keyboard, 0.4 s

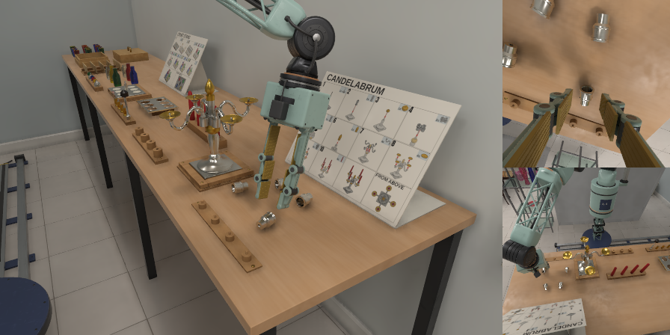R 43 429 717, -23 95 -23, 71 0 -70, 52. Base. Camera 507, -1 45 89, 100 2 0

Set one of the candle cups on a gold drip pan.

> a7 f36 s8 e1
